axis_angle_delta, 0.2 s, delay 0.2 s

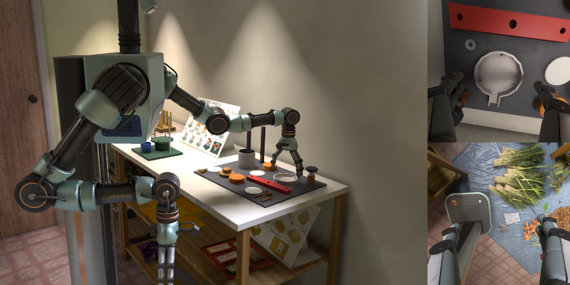R 185 -261 825, 0 -6 -100, 1 -100 6, 126, tips 0 -75 146, 12 74 147, -12 74 147. L 622 389 889, -1 0 -100, -71 70 0, 122, tips 0 70 145, 12 -69 146, -12 -69 146. Base. Camera 307 -1127 1426, 0 96 -27, 100 0 1

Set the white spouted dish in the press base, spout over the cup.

right position: 0.0 0.0 0.0; thumb: 0.0 0.0 0.0; index: 0.0 0.0 0.0; middle: 0.0 0.0 0.0
left position: 0.1 -0.1 -0.4; rotation: -0.27 -0.78 -0.56 0.1; gripper: 12.2; thumb: 0.0 0.0 0.0; index: 0.0 0.0 0.0; middle: 0.0 0.0 0.0
base: 0.0 0.0 0.0
